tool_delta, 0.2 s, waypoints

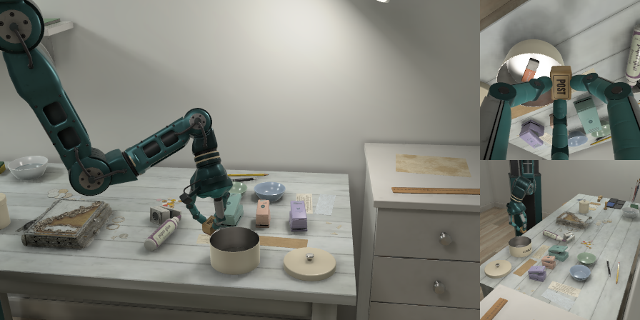R -83 622 1172, -2 98 21, -41 -20 89, 25, tips 0 -20 153, 20 11 152, -17 10 151. Camera 749, -1 37 93, 100 3 0

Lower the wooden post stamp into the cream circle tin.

R481500501495496518486t501513495i486486492m509495496
